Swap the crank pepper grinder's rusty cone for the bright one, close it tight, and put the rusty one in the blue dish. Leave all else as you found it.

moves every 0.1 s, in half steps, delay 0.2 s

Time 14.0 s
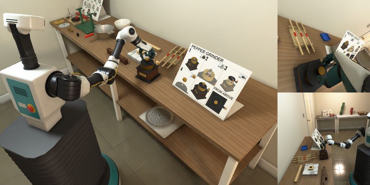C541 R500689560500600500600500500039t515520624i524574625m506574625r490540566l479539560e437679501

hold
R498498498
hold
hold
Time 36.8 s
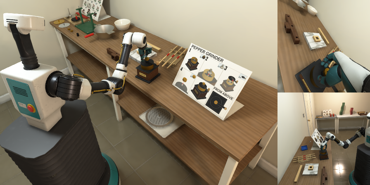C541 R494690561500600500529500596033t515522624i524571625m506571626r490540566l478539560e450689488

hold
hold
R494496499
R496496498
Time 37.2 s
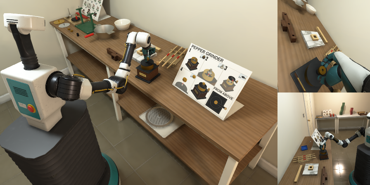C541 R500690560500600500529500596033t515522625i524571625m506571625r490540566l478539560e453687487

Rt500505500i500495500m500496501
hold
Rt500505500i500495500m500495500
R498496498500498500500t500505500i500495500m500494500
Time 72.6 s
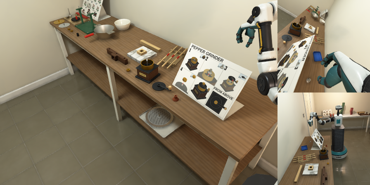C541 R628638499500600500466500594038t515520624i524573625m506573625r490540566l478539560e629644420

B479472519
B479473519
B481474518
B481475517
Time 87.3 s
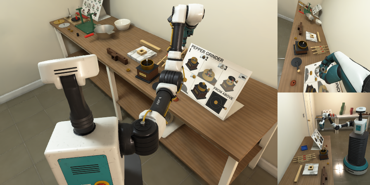C541 R549636505499600500495500600010t515535624i524560625m506559624r490543556l478542551e525646435

B547555460
Rt502509497m500497499 B546554461
B545553462
B544552463
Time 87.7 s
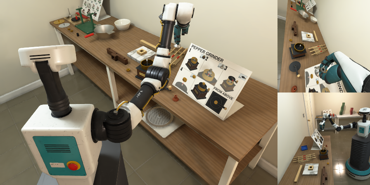C541 R542636511500600500507500600010t515535624i524560625m506559624r490543556l478542551e511646445

B542550464
B541548465
B539546466
B538545467
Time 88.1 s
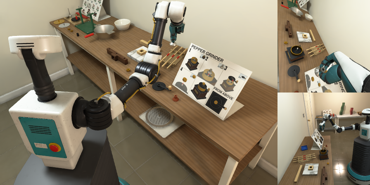C541 R537636517500600500518500598010t515535624i524560625m506559625r490543556l478542551e499646455

B536543470
B534541471
B532539472
B530537474
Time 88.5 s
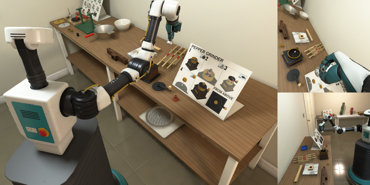C541 R534636522500600500526500597010t515535624i524560625m506559625r490543556l478542551e489646465

B528534476
B526531477
B524529479
B522527481
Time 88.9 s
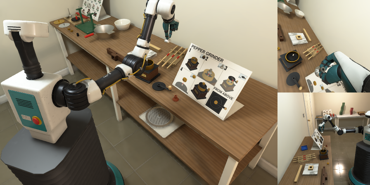C541 R531636527500600500534500594010t515535624i524560625m506559625r490543556l478542551e482646473

B520524483
B518521485
B515518487
B513516489
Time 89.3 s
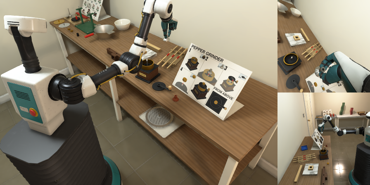C541 R530636531500600500539500592010t515535624i524560625m506559625r490543556l478542551e478646480

B510513491
Rt501509498i498493498 B508510493
B506507495
B503504497
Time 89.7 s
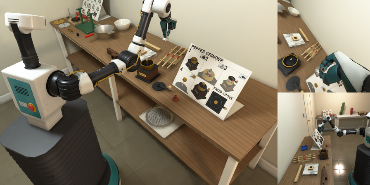C541 R529636533500600500542500591010t515535624i524560625m506559625r490543556l478542551e475646484

hold
hold
hold
hold
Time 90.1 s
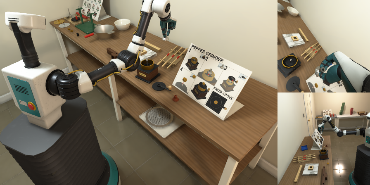C541 R529636533500600500543500590010t515534624i523560625m506559625r490543556l478542551e474646485

hold
hold
hold
hold
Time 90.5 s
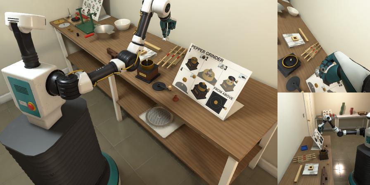C541 R529636533500600500543500590010t515534624i523560625m506559625r490543556l478542551e474646485

R485510510
R470528523
R456548539
R448556545500502500500
R443564550
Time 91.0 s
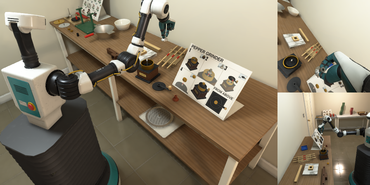C541 R526639535500600500543500590010t515534624i523560625m506559625r490543556l478542551e473650486

R441564550502502500500
R441566550
R441566550500502500500
R443564550500502500500
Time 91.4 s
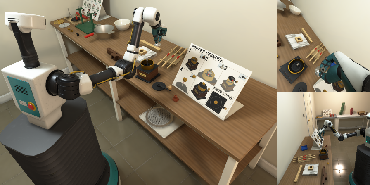C541 R516652545500600501544499590010t515534624i523560625m506559625r490543556l478542551e467663490

R445560548
R452552539500502498500
R463538530
R480520516
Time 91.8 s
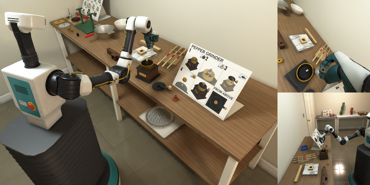C541 R504666556500600501545499589010t515534624i523560625m506559625r490543556l478542551e457675494

R490510505
R498500498
R498500498
hold
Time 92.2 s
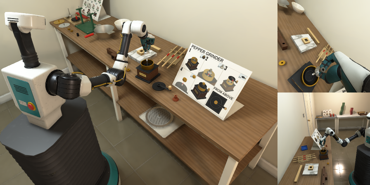C541 R500672560501600501546499589010t515534624i523560625m506559625r490543556l478542551e452679495

hold
hold
Rt501509497i499493497m501498499
hold
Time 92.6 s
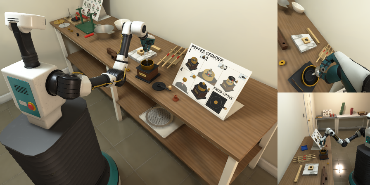C541 R500673560501600501546499589010t515534624i523560625m506559625r490543556l478542551e452680495

hold
hold
R498514498502500502500
R498532498
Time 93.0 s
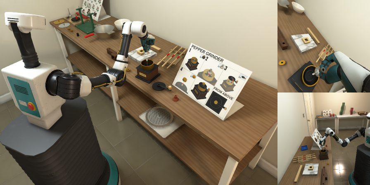C541 R500673560501600501546499589010t514534624i524559625m507560625r490543556l478542551e452680495

R498544498500500504500
R498538498
R498528498
R498514498
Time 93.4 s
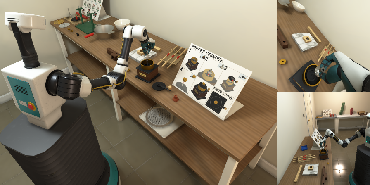C541 R500680560499600502546499589010t514534624i524559625m507560625r490543556l478542551e452684493

R498506498502500500500
R498504498
R496504498
R496500500
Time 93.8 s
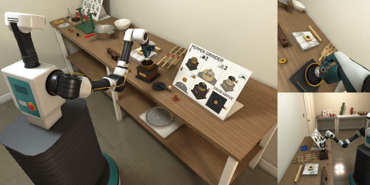C541 R500684560498600502546499589010t514534624i524559625m507560625r490543556l478542551e452687491

hold
R498496498
hold
R498496498t503510497
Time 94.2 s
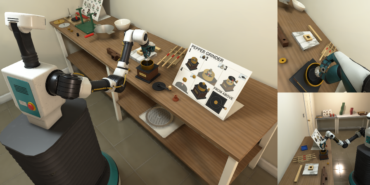C541 R500685560498600502546499589010t514534624i524559625m507560625r490543556l478542551e451687490

hold
R498504500
R496518498
R496530498
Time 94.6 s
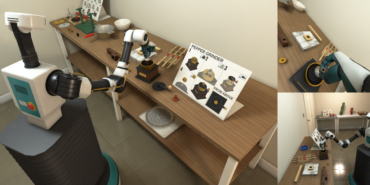C541 R500685560498600502546499589010t515534624i524560625m507560625r490543556l478542551e452687490

R498534498
R498534500
R498534498
R496532498
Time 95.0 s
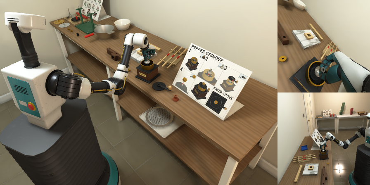C541 R500692560498600502546499589010t515534624i524560625m507560625r490543556l478542551e451691488

R498526498
R498518500
R498512500
R496506498
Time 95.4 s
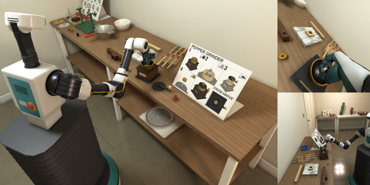C541 R500699560498600502546499589010t515534624i524560625m507560625r490543556l478542551e449695486

R496500498
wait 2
Rt501505499i499496499m500499500
R498498500t500501500i500500501m500500501
R498496500t500498500i500502500m500502500
R498492498t500496500i500504500m500504500
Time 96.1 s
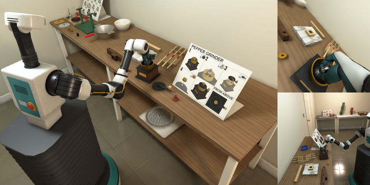C541 R500700560499600503546498589010t515534624i524560625m507560625r490543556l478542551e449695485

R498474498t500490500i500510500m500511500r500499502l500499501
R498454498t500490500i500510500m500510500r500500504l501498505
R498444498t500494500i500506500m500506500r500499504l500499504
R498442498r500497504l501498504
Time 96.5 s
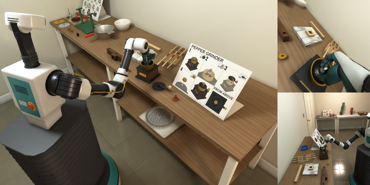C541 R500697560498600502546499589026t515527625i524567625m507568625r490543557l478541551e449695485

R500440496r500498504l501499504
R503440488r500499505l501500504
R518450460
R535466430498500498500
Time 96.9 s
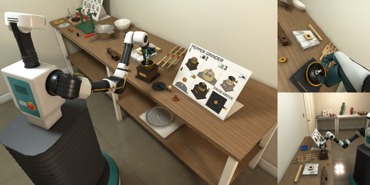C541 R500688559498600502546499589033t515523624i524571625m507571625r490540562l479539557e451689489

R547482409r500500501
R550494400
R550506400498500500500
R547520407
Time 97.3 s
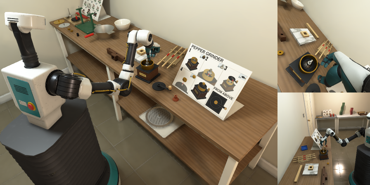C541 R508681545500600502546499589033t515523624i524571625m507571625r490540566l479539559e460688482

R535550430498500498500
R522582456
R508602479
R501602494
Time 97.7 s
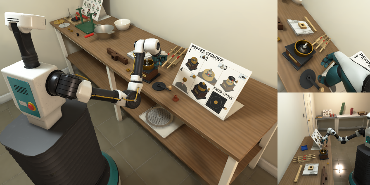C541 R517688528500600500546500589033t515523624i524571625m507571625r490540566l479539559e473691459

R498586500
R496566500
R498536498
R498514498
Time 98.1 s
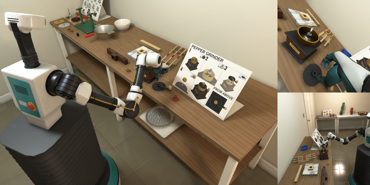C541 R518708527500600500546500589033t515523624i524571625m507571625r490540566l479539559e470699448

hold
hold
hold
R496516498
R496536498
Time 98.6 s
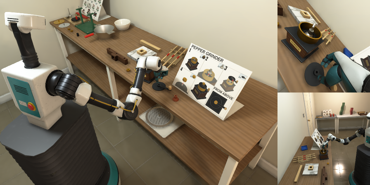C541 R518712527500600500546500589033t515523624i524571625m507571625r490540566l479539559e469701446

R496546500
R496540500
R496528500
R498516500
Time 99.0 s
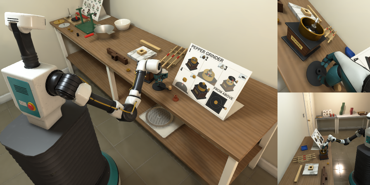C541 R518718527500600500546500589033t515523624i524571625m507571625r490540566l479539559e467703445

R498506498
hold
hold
Rt500499500
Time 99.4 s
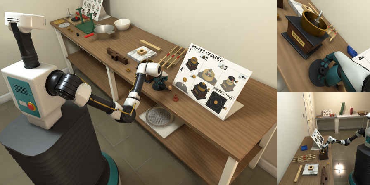C541 R518723527500600500546500589033t515523624i524571625m507571625r490540566l479539559e465705444

hold
Rt500504500i500495500m500496500
hold
Rt500505500i500495500m500495500
Rt500505500i500495500m500495500
Rt500505500i500495500m500495500
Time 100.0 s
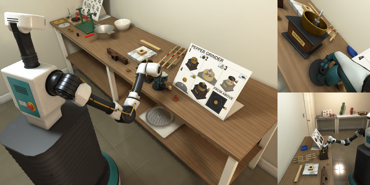C541 R518723527500600500546500589028t515525624i524567625m507568625r490540566l479539559e465705444

Rt500505500i500494500m500495500
Rt500505500i499500500m500498500
Rt500506500m500501500
Rt501508497i499494498m499496498r500500499
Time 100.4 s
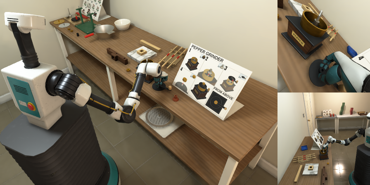C541 R518723527500600500546500589018t515529625i524563626m507563625r490540566l479539559e465705444

Rt501515495i499488497m499492497r500500497l500500498
Rt502520492i498485495m499488495
Ri498487496m500490496r500500497l501500497
R498484498t502521493r500500497
R498460498l501501498
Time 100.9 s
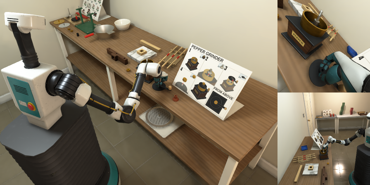C541 R518723527500600500546500589015t515531624i524562626m506561625r490540564l479539558e465705444

R498430500r500500497l500500498
R496408500
R496396500r500501497l500500498
R498396500
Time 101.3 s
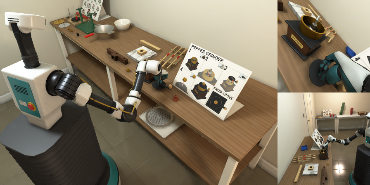C541 R518717527500600500546500589014t515532624i525562626m506561625r490540560l479540555e467703445

R498396500
R496396502r500501498l500501498
R487398515
R476410539
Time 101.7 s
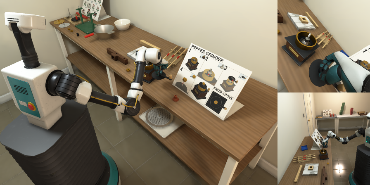C541 R518699527500600500546500589014t515532624i525562626m506561625r490541558l479540553e472695451

R460432566r499502499l500501499
R451462587
R445486596
R445494596500500500500
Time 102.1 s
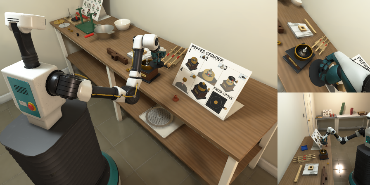C541 R514679534500600501546499589014t515532624i525562626m506561625r490542556l478541551e470688469

R448494586
R459494568
R470496545
R486498522
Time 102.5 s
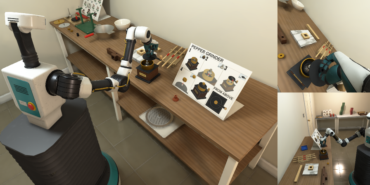C541 R504678552499600500546500589014t515532624i525562626m506561625r489543556l478542551e456684489

R494500505
R498502498
hold
hold
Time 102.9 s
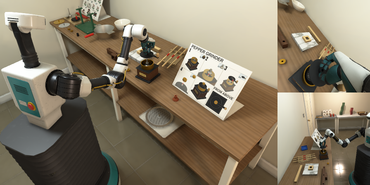C541 R500678560500600500546500589014t515532624i525562626m506561625r489543556l478542551e452683493

hold
hold
R498496498
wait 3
R496506500498500496500
R494516499497500492500t504521493i497487496
